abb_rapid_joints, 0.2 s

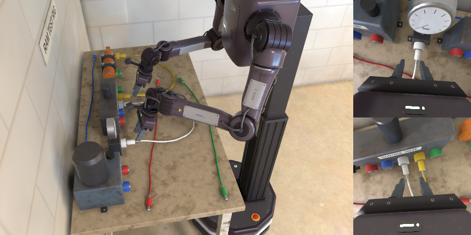R joints -2 16 -14 102 -16 -73 44, 506 -198 111, 41 -6 -91, -15 -99 0, 40. L joints 13 19 -36 95 -24 -73 67, 520 97 109, 42 3 -91, 8 -100 0, 40. Torso joints 929. Base. Camera 512 1066 1088, -12 -72 -68, -99 17 -1
T_ROB_R: MoveAbsJ [-1.6,16.4,-14.4,102.0,-16.4,-72.9,43.8], vmax, fine, tool0;
T_ROB_R: g_MoveTo 40.2;
T_ROB_L: MoveAbsJ [13.4,19.3,-36.0,94.5,-24.4,-73.3,67.0], vmax, fine, tool0;
T_ROB_L: g_MoveTo 40.2;
Set_torso [928.8];
Set_base [0.0,0.0,0.0];

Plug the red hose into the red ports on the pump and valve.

T_ROB_R: MoveAbsJ [-3.4,18.0,-15.3,104.0,-11.1,-75.9,48.1], vmax, fine, tool0;
T_ROB_L: MoveAbsJ [11.7,20.5,-34.0,96.2,-21.5,-75.9,69.8], vmax, fine, tool0;
Set_base [-0.1,0.0,0.0];
